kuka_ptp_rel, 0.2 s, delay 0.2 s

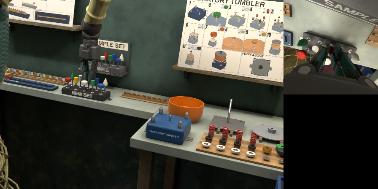R joints 124 4 40 120 109 36 -132, 544 61 75, -1 0 -100, 68 -73 -1, 15. Torso joints 717. Camera -31 -1448 520, 47 83 -30, 88 -47 8

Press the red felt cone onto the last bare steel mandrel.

PTP_REL {A1 0.02, A2 0.05, A3 0.07, A4 -0.03, A5 0.09, A6 0.09, A7 -0.09}
GRIP(30.2)
